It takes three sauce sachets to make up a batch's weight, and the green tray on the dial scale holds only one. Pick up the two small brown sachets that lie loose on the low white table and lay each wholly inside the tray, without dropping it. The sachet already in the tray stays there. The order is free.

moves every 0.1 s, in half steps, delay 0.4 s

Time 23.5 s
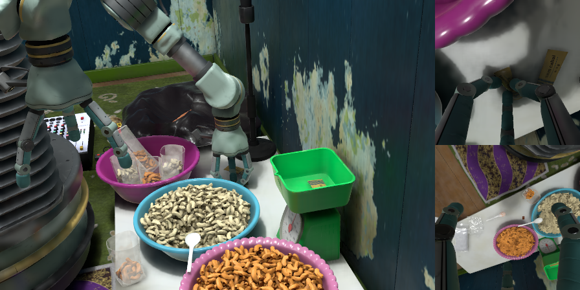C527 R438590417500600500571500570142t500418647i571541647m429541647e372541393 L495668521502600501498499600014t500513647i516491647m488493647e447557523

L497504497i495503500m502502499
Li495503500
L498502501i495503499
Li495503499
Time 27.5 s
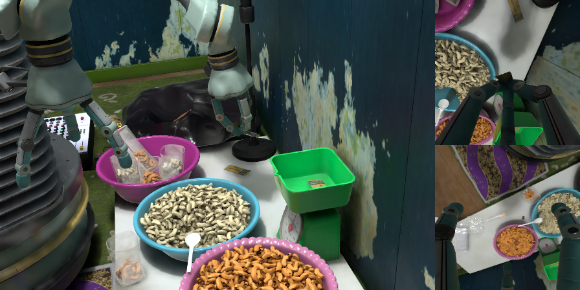C527 R438590417500600500571500570142t500418647i571541647m429541647e372541393 L502621498518598505557486581000t500509646i506495648m496499645e456538550

L519468446507546489500
L519468446507544489500
L519468446507544489500
L520470444507544489500
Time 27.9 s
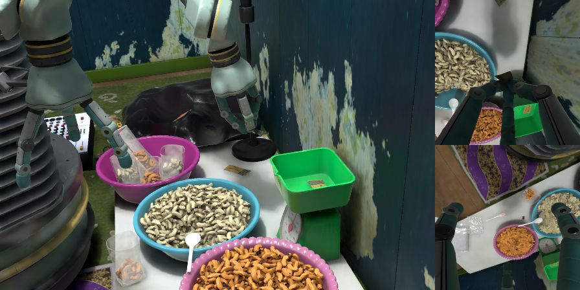C527 R438590417500600500571500570142t500418647i571541647m429541647e372541393 L506616489524597503575479563000t500509646i506495648m496499645e459538545

L526476436508544491500
L535484429506540492500
L543498422504532493500
L546510423503524495500
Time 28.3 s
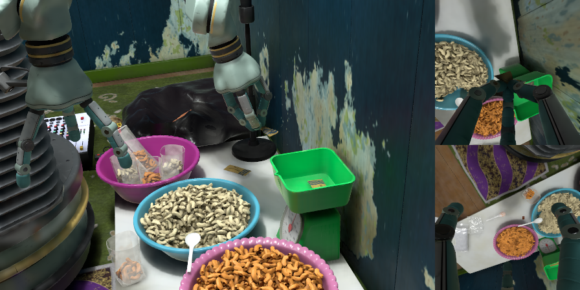C527 R438590417500600500571500570142t500418647i571541647m429541647e372541393 L509612481530596501586473544000t500509646i506495648m496499645e460537541

L544518430503514495500
L538522440501508498500
L530520453
L523516466
